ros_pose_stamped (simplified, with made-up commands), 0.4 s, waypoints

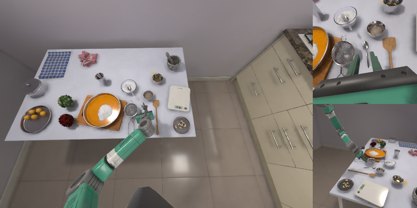R 377 247 103, 42 55 -72, 79 -61 0, 31. Camera 245 33 843, 29 22 -93, 60 -80 0
pose: {position: {x: 0.3770, y: 0.2471, z: 0.1031}, orientation: {x: -0.832, y: -0.409, z: -0.336, w: 0.166}}
gripper: {position: 0.0305}

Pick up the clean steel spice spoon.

pose: {position: {x: 0.3793, y: 0.2499, z: 0.0230}, orientation: {x: -0.835, y: -0.402, z: -0.338, w: 0.164}}
